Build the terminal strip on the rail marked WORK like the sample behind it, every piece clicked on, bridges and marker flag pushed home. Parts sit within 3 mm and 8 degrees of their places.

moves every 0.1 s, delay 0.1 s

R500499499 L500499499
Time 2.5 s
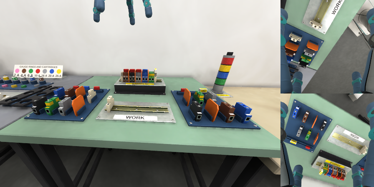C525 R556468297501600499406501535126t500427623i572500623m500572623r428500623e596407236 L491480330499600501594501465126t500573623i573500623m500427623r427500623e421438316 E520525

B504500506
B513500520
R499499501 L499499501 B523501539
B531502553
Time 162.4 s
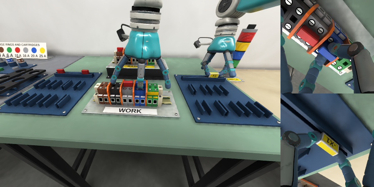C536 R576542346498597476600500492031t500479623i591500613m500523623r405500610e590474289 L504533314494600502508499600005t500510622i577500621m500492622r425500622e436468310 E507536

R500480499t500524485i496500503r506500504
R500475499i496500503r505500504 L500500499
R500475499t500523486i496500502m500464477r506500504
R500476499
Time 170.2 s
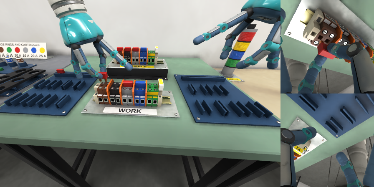C536 R559517311475597501492499400046t500470623i594500611m500530623r404500609e626444265 L477527316523597497521499598006t500509622i575500621m500490622r416500618e395467300 E507536

R522499497i502500498
R512500499
hold
Ri502500498
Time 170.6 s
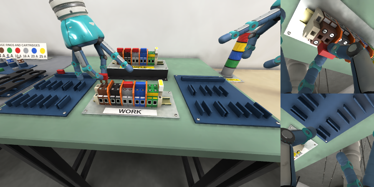C536 R569516310476597501492499400046t500470623i592500612m500530623r404500609e632445258 L477528316523597496521499598006t500509622i575500621m500490622r416500618e395468300 E507536

R500499499i504500496
hold
L500501499
L500504499
L500506499
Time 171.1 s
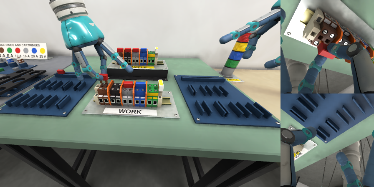C536 R570516310476597501492499400046t500470623i592500612m500530623r404500609e632445258 L477529316523597496521499598006t500509622i575500621m500490622r416500618e395468300 E507536

L500506499
L500506499
L500507499
L500508499
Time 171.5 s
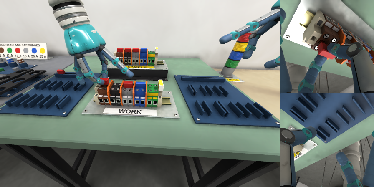C536 R570516310476597501492499400046t500470623i592500612m500530623r404500609e632445258 L477532316523597496521499598006t500509622i575500621m500490622r416500618e396470300 E507536

L500509499
hold
L500501499
L500500499499500501500
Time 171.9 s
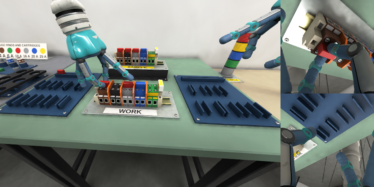C536 R570516310476597501492499400046t500470623i592500612m500530623r404500609e632445259 L477534316523597497521498598005t500509622i575500621m500491622r416500618e396471300 E507536

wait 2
L500499499t500483488m500526481
Lt500494497m500510495
L500499499t500501500m500499500
L500497499t500502500m500498500
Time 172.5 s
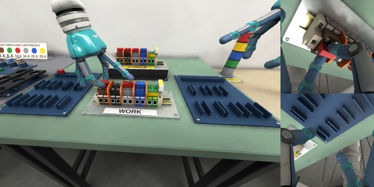C536 R569516310476597501492499400046t500470623i592500612m500530623r404500609e632445258 L477534316522597496521499598007t500510622i575500621m500490622r416500618e396471300 E507536

L500492499t500503500m500497500
L498487501t500503499m500497499
L486485508500497500500t500503500i504500498m500496500r498500499
L473487517500495501500i508500496r495500496
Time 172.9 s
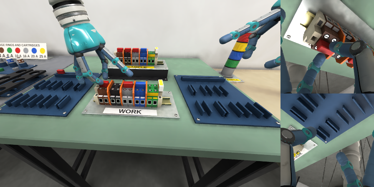C536 R569516310476597501492499400046t500470623i592500612m500530623r404500609e632445258 L476530317522597496521499598014t500514622i575500621m500487622r416500618e396470300 E507536

L465492523501492502500t500502501i513500493m500497501
L461497525500490503500t500502501i515500491r491500493
L459499526500487504500t500502501m500498501r491500493
L459501526500486504500i507500495r493500494
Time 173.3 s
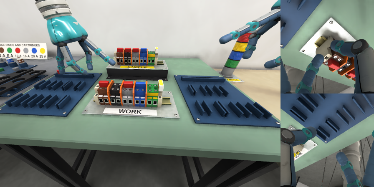C536 R570516310476597501492499400046t500470623i592500612m500530623r404500609e632445258 L461528327519598499508500600019t500516623i589500614m500484623r412500616e388466295 E507536

L460502526500485505500i505500496
L460503526500485505500t500501500i504500497r497500497
L460504526500485505500r497500498
L460505526499486504500e497497498
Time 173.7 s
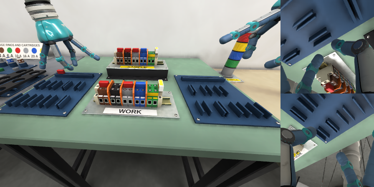C536 R570516310476597501492499400046t500470623i592500612m500530623r404500609e632445258 L443529339512599502485500599022t500517623i595500609m500483623r410500614e383465291 E507536

L460506526499487504500r496500497
L461506526500488504500r496500496
L464506523500490503500
L469507520499493502500r497500497
